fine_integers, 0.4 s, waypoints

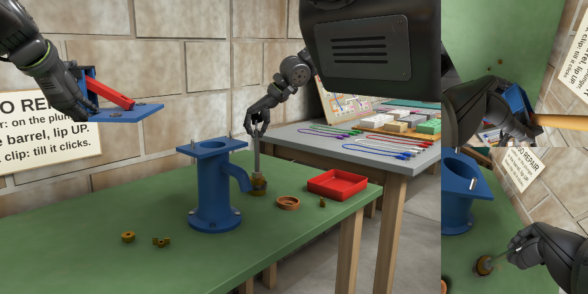R 544 -141 185, 0 0 -100, 77 63 0, 7, tips 12 32 103, 20 50 105, 5 54 105, -9 35 47, -18 35 43. L 517 334 349, 75 -66 -7, 12 3 99, 81, tips 13 10 103, 19 -95 102, 4 -94 105, -10 -96 100, -24 -82 89. Base. Camera -193 462 414, 81 -52 -27, -55 -84 -2
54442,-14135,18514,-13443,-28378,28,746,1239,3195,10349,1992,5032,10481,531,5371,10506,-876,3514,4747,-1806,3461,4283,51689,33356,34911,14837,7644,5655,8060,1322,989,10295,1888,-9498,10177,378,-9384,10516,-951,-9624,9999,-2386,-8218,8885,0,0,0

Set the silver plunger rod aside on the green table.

54354,-14201,19164,-13448,-28376,18,0,1440,5098,9448,1792,4032,10081,452,4280,10012,-895,3510,4750,-1748,3382,4336,51566,33287,35224,14686,7769,5487,7711,1646,-3308,10295,1615,-4764,10597,427,-6187,10493,-969,-7371,10484,-2385,-8215,8887,6,-15,0
